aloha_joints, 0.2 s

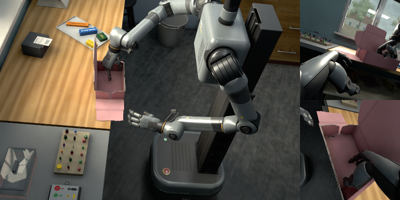R joints 34 50 -55 109 52 -73 19, 494 -144 798, -31 -24 -92, 71 58 -39, 28, tips 20 25 124, 28 97 126, 6 44 75, -13 40 67. L joints -38 15 -30 101 -6 20 60, 360 82 737, 46 -78 -43, -88 -34 -33, 71, tips 17 -3 124, 28 -90 125, 6 -90 125, -17 -91 121. Torso joints 656. Base. Camera 446 1205 2095, -8 -67 -74, -99 -1 11
[-0.664, 0.254, -0.526, 1.754, -0.112, 0.357, 1.047, 0.74, 0.017, -0.003, 0.124, 0.028, -0.090, 0.125, 0.006, -0.090, 0.125, -0.017, -0.091, 0.121, 0.594, 0.870, -0.952, 1.900, 0.909, -1.280, 0.340, 0.30, 0.020, 0.025, 0.124, 0.028, 0.097, 0.126, 0.006, 0.044, 0.075, -0.013, 0.040, 0.067, 0.656, 0.000, 0.000, 0.000]

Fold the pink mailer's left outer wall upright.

[-0.562, 0.158, -0.507, 1.619, -0.076, 0.379, 1.009, 0.74, 0.017, -0.003, 0.124, 0.027, -0.090, 0.125, 0.006, -0.090, 0.125, -0.016, -0.091, 0.120, 0.612, 0.840, -0.985, 1.845, 0.923, -1.316, 0.333, 0.33, 0.020, 0.025, 0.124, 0.029, 0.104, 0.124, 0.006, 0.044, 0.075, -0.013, 0.040, 0.066, 0.655, 0.000, 0.000, 0.000]
